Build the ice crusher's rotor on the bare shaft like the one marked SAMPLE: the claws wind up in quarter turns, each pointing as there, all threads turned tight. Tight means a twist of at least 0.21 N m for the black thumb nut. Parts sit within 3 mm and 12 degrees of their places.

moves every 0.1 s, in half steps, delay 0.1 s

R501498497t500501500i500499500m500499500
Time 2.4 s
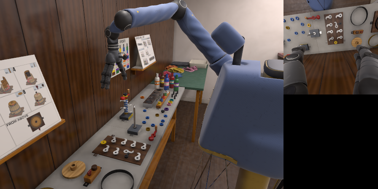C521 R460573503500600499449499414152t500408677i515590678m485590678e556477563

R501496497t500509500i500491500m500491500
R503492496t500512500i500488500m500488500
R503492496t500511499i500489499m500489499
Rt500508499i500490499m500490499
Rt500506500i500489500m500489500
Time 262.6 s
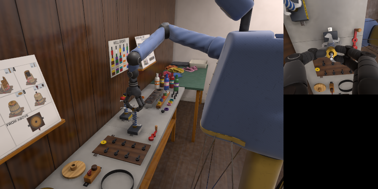C521 R483638540500600500586500449021t500477658i515520660m485520660e545509618

hold
hold
R501500497t500502499
Rt500501500i500499500m500499500
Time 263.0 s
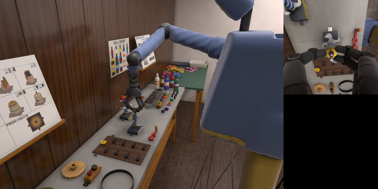C521 R483639540500600500586500449021t500477658i515520660m485520660e545510618

Rt500499500i500501500m500501500
Rt500498500i500503500m500503500
Rt500497500i500504500m500504500
Rt500495500i500505500m500505500
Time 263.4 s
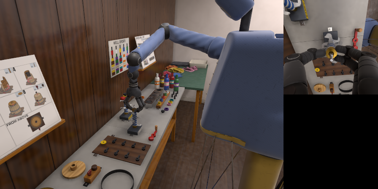C521 R483639540500600500586500449024t500475659i515522660m485522660e545510618

Ri500505500m500506500
hold
hold
hold
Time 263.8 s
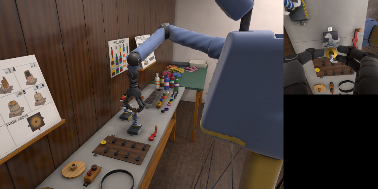C521 R483639540500600500586500449034t500471658i515527660m485528660e545510618

R501494497i500501500
R504484503
R510472511
R521468530
R534472544500498500500
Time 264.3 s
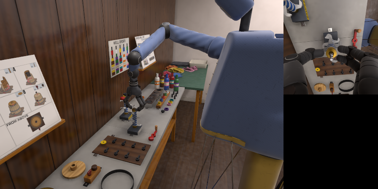C521 R483636541500600500586500449035t500470659i515528660m485528660e547509619

R542478538499496498500
R549480515
R552484480502496499500e518484509
R559492448502494499500
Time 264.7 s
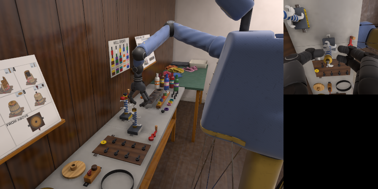C521 R492632549500600499587500450035t500470659i515528660m485528660e556506626

R563514428499492498500
R563538424499492498500
R559566428499492498500e455550479
R553582435499492498500e451560477
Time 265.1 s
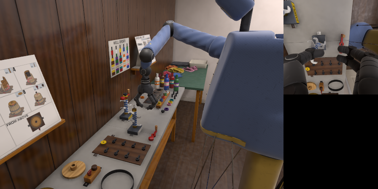C521 R504635536500600500589500455035t500470659i515528660m485528660e552507623

R546596443497492499500e455574479
R538600453498492501500
R524596471498494501500
R511584486500496500500
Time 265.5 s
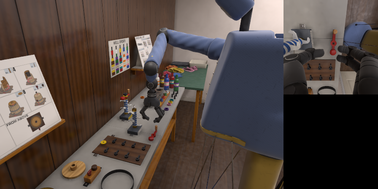C521 R514654525500600499592499460035t500470659i515528660m485528660e542521618

R505564496500498500500
R501542497
R501518497
R501504497
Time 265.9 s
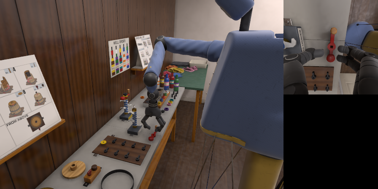C521 R515669523501600499592499462035t500470659i515528660m485528660e539534617

hold
hold
hold
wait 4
R501518497e502512504
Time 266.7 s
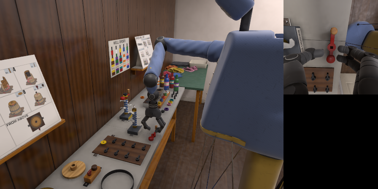C521 R515670523500600499592499462035t500470659i515528660m485528660e539534617

R501536497500502500500e497524499
R501540497
R501530497500502500500
R503526496
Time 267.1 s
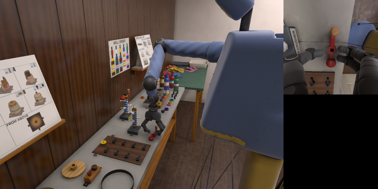C521 R515676523501600499592499461035t500470659i515528660m485528660e538538616

R501520497
R501510497
R500502496
hold
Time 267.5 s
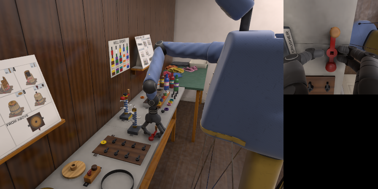C521 R515680523501600498592499460035t500470659i515528660m485528660e538542616

R501498497t500505500i500494500m500495500
hold
Rt500505500m500495500
Ri500494500m500495500
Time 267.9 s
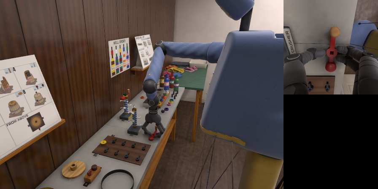C521 R515680523501600498592499460027t500475659i515524661m485524660e537542616

Rt500502500i500494500m500495500
Rt500497500i500499499m500498500
Rt500500499i500499498m500500499
Rt500503498i500498498m500499499
hold
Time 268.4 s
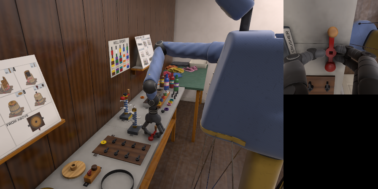C521 R515680523501600498592499460024t500474658i515521660m485521660e537542616

Rt500504498i500497499m500497499
Rt500504499
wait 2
R501490497
R501478497m500497499
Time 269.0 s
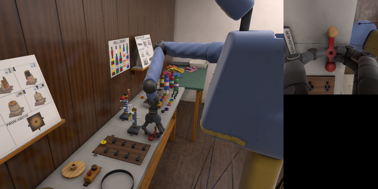C521 R515680523501600498592499460022t500476658i515520660m485521660e537542616

R499458498
R499440498
R499414498e512434507
R497394499e516414506
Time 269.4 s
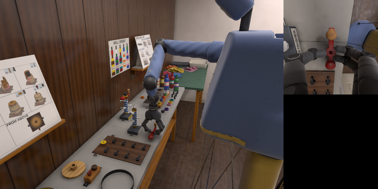C521 R515673523500600498592499460021t500476658i515520660m485521660e538537617

R486378502502498499500
R475376507502498499500
R460378514502496499500
R447386518e531416505
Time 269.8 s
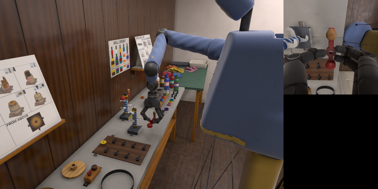C521 R513649524500600499592500461021t500476658i515520660m485521660e542518617

R434400524502498499500e526426499
R424416527502498499500e520442495
R420444527i500497500m500496499e509466496
R422468528500498500500e498488492
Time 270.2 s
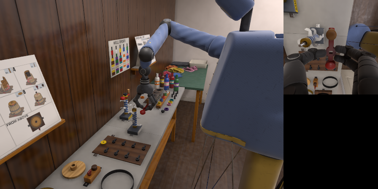C521 R500628529500600500593500463021t500476658i515520660m485521660e547502617

R438486523e495498494
R457494516
R478496506
hold
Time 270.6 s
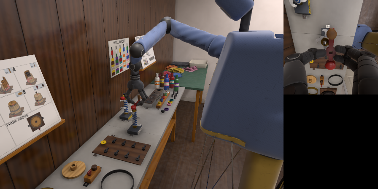C521 R486624534501600499593499464021t500476659i515519661m485520661e547500616

hold
R503498496
R501498497501500502500
hold
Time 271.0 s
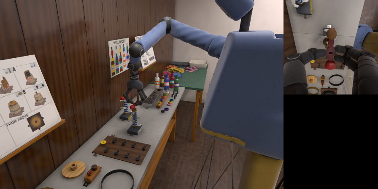C521 R485624535500600499593499464021t500476659i515519661m485520661e547500616

hold
hold
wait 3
R495496513500502500500
R489496527498506501500
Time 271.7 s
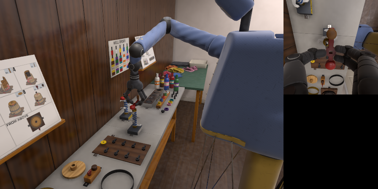C521 R485624535500600500593500464021t500476659i515519661m485520661e547500616

R490502527
R496508515498502501500
R499512503m500496497
R498514496
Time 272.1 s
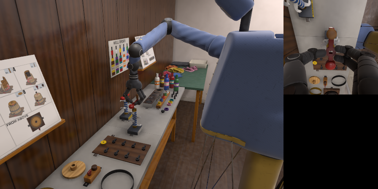C521 R483626540499600498592500461021t500476659i515519661m485520661e549502619

R500516496
R500516496
R501518497
R501518497
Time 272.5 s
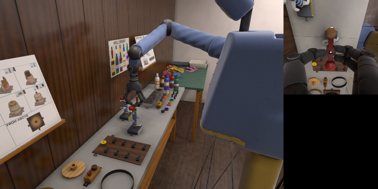C521 R483630540499600498592500462021t500476659i515519661m485520660e548504619

R501516497
R501512497
R501506497
hold
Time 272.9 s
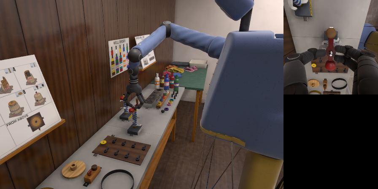C521 R483633540499600498592500462021t500476659i515519661m485520660e547507619

hold
R501498497t500503499i500498499m500497499
Rt500501500i500499500m500499500
Rt500499500i500501500m500501500
Rt500497500i500502500m500502500
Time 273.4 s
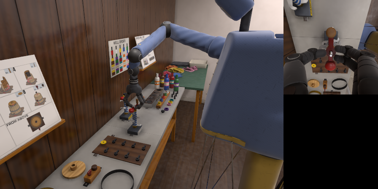C521 R483634540499600498592500462021t500476659i515519661m485520660e547507619

Rt500496500i500504500m500504500
Rt500494500i500509500m500507500
Rt500496500m500506500
Rt500498500i500505499
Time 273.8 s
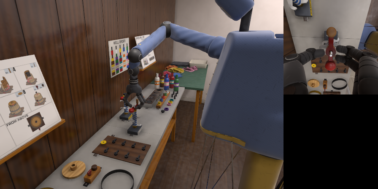C521 R483633540499600498592500462032t500471659i515525661m485525660e547507619

Rm500502500
hold
R500496496
R500480496e504486500
R503458496e511472499
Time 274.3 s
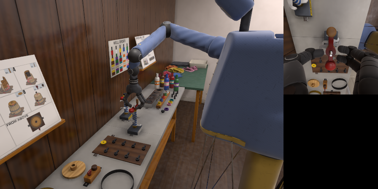C521 R483633540499600498592500461036t500470659i515528660m485528660e547507619

R508438498e519462502
R515428499e524462504
R532432503e535462512
R555444505501500497500
